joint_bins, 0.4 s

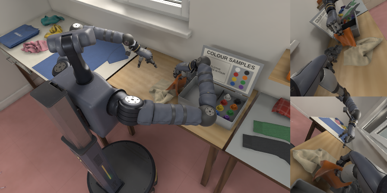R joints 64 51 -59 90 113 -71 -58, 531 -180 127, 1 19 -98, 5 98 19, 0, tips 17 42 122, 23 58 125, 7 58 125, -10 43 56, -22 42 51. L joints 102 39 -110 104 96 -39 1, 525 59 122, 0 0 -100, -47 88 0, 72, tips 15 12 123, 15 -106 124, 6 -43 74, -10 -40 66, -21 -39 59. Torso joints 600. Base. Camera -259 -649 1006, 47 47 -75, 61 -79 -11

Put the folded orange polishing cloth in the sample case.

117 135 135 122 140 127 110 0 128 128 128 128 128 128 128 128 128 128 128 128 128 128 128 128 128 128 128 128 128 128 191 128 128 128 128 128 128 128 128 128 128 128 128 128 128 128 128 128 128 128
